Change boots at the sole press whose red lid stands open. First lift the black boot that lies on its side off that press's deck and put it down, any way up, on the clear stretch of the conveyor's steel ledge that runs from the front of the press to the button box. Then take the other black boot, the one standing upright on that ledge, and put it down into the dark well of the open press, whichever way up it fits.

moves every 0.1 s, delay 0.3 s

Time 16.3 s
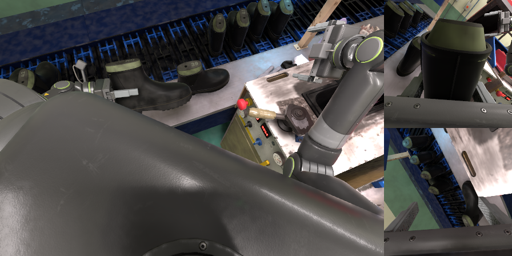C568 R580602347490573568487567427110e574619264 L450639341594519527533447422072e379596265

R502495504502501497500 L469516489511489502500
R503495504502501497500 L470515490512489502500
R503495504503500497500 L471514491512488503500
R503495504503500496500 L471513491512488503500
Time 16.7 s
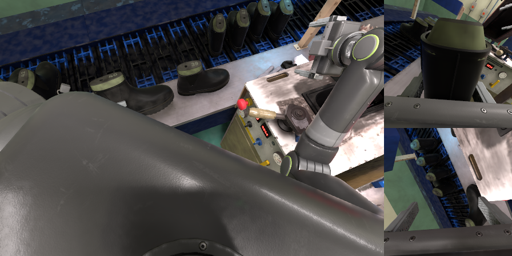C568 R581600350495570571490571430110e573619265 L435649337585519549552464423072e378594253

R503495504503501496500 L472512490512488503500
R503495504503501497500 L472512491512488503500
R502495503503500497500 L471512491513488503500
R503495503502500497500 L471511491513489503500
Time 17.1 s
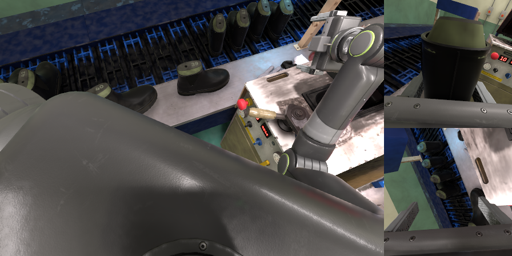C568 R582599352499567574493574433110e571618267 L421657333573516567569482430072e380596245

R503496502502501497500 L479507493510491502500
L492501496506496500500
R501499498
hold
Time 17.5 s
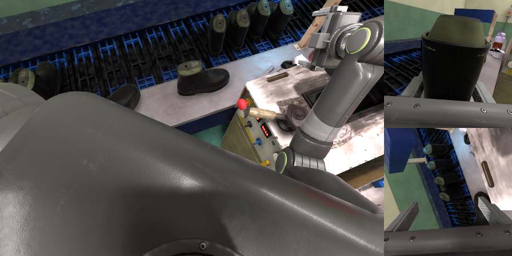C568 R583597355503565576497576435110e569617268 L408664330557509581582499442072e386601241

hold
hold
hold
R501498497
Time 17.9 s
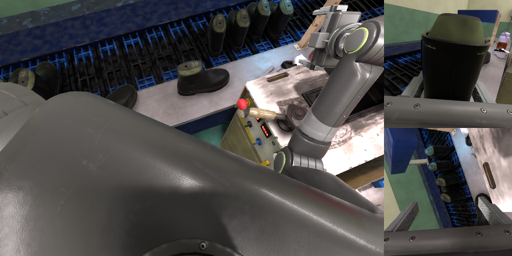C568 R583597355504564577497577436110e568618268 L407665330556508583583500444072e387602241

R502498496
hold
hold
hold
L500506499503500498500
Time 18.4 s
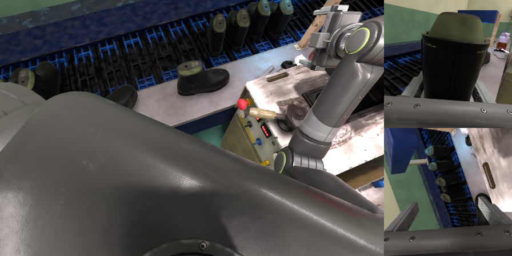C568 R583596355504564577497577436110e569618268 L407665330556508582583500444072e387602241

L500515499
L501516499503500498500
L501512500
L501510499
L501510498502500499538
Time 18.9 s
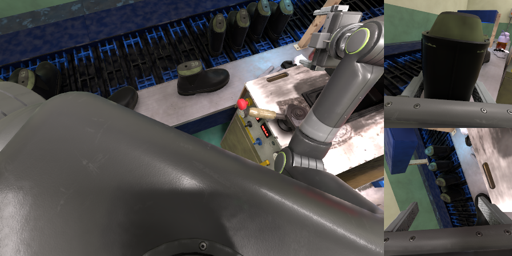C568 R583596355504564577497577436110e569618268 L407669330556506582583500444072e390606244

L501504499
L501498499
hold
hold
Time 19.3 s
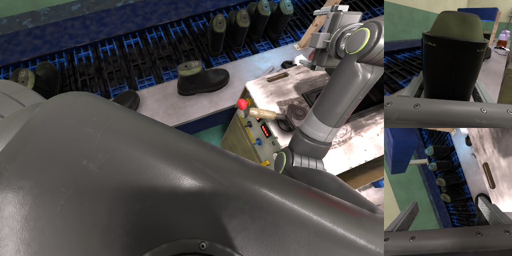C568 R583596355504564577497577436110e569618268 L406676330557506582582500443072e395612249

hold
R499499500
hold
hold
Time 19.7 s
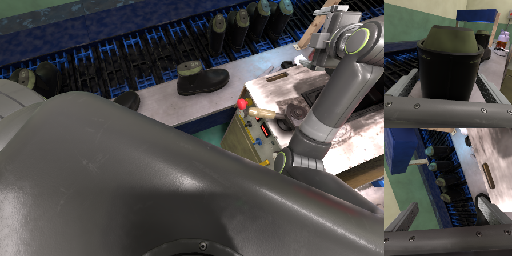C568 R583596355504564577497577436110e568618268 L406675330557504582582500443110e394612250

hold
hold
hold
L501500500
hold
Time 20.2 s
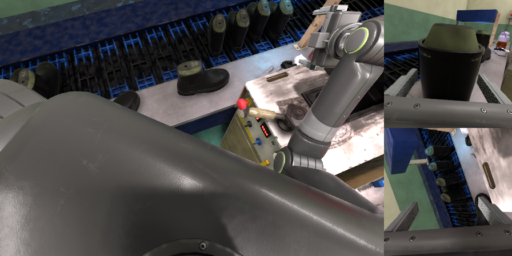C568 R583596355504564577497577436110e568618268 L406676330557504582582500443110e395612250

hold
L497481494499500501500
L493464489497500502500
L492458486496500503500
L493457487496500503500
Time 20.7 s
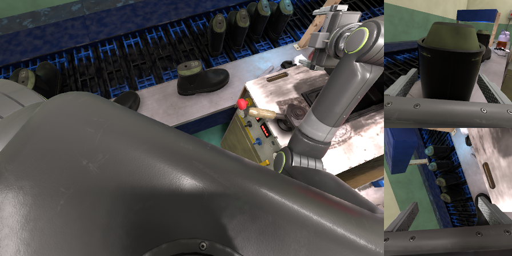C568 R583596355504564577497577436110e568618268 L407676330557504582582500443110e395612250

L498457490497501503500
L505458495497503503500
L518465505497506502500
L530474513498508502500
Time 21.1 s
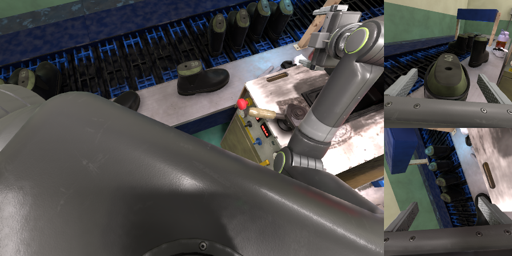C568 R583596355504564577497577436110e568618269 L403659326556511582583500444110e382594238

L538484520499509502500
L543492524499510501500
L544496525500511501500
L543497525500511501500
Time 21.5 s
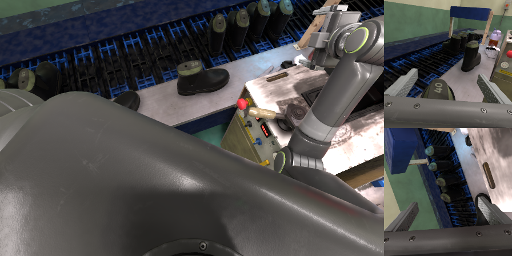C568 R583596355504564577497577436110e568618269 L413643329563518575577501436110e372579241

L543497525500510501500
L543498525499510501500
L543499525499510501500
L543501525499510502500
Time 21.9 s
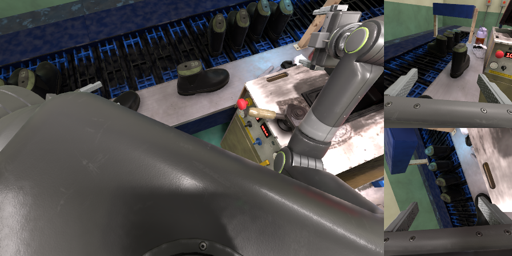C568 R583596355504564577497577436110e568618268 L430642339573519565567501425110e374586248

L542505525499509502500
L541508525499508502500
L541512524499508502500
L540515523499507502500
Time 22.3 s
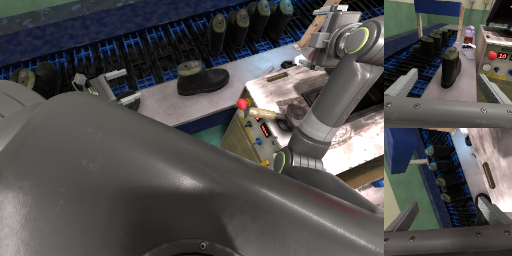C568 R583596355504564577497577436110e568618268 L451642353583521552553501415110e384604263

L539517523498506502500
L539519523498506502500
L538520523499506503500
L535519521499506503500
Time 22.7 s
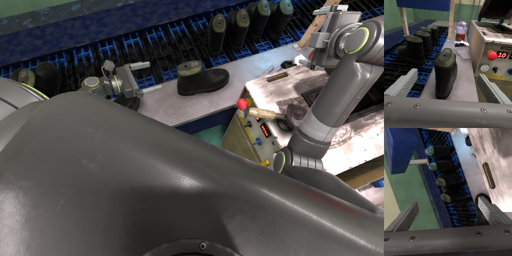C568 R583596355504564577497577436110e568618268 L467648363587523543544501410110e397615272

L522511512
hold
hold
L499498498
